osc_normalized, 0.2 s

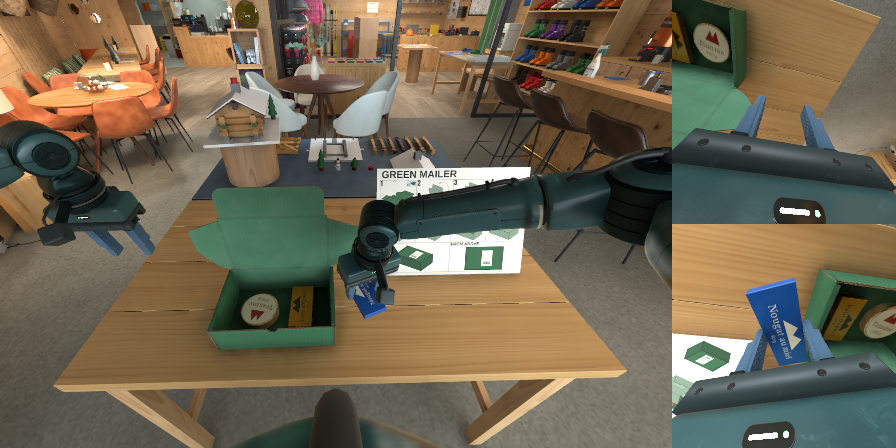R 464 -57 127, 16 5 -99, -39 92 -1, 49. L 467 385 246, 14 0 -99, -3 100 0, 50. Base. Head 0 39. Camera 115 0 589, 78 0 -63, 0 -100 0

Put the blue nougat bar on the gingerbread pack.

[0.048, 0.351, 0.006, -0.010, -0.007, -0.233, 0.24, 0.000, 0.000, 0.000, 0.000, 0.000, 0.000, 0.09, 0.000, 0.000, 0.000, 0.000, 0.000]
